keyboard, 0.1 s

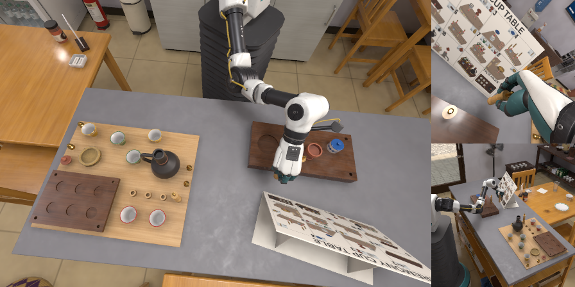R 236 624 180, -1 100 0, -14 0 -99, 14, tips 15 32 124, 24 61 125, 7 61 125, -10 43 56, -22 41 51. Base. Camera 791, 2 91 40, 100 -3 0

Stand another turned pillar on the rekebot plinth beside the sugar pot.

> x14 B 2 4 0.8
